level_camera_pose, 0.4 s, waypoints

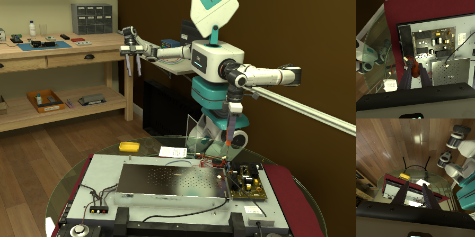R -213 580 1837, 20 82 -54, 93 0 36, 46. L 265 655 1276, 1 100 0, 3 0 -100, 23. Base. Camera 888, 3 42 91, 100 -6 0
R447645709520582446593500536046 L566664569501600500503500400023 B500500500

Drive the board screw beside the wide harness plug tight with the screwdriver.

R447645709521582446593500536046 L566664569501600500502500400000
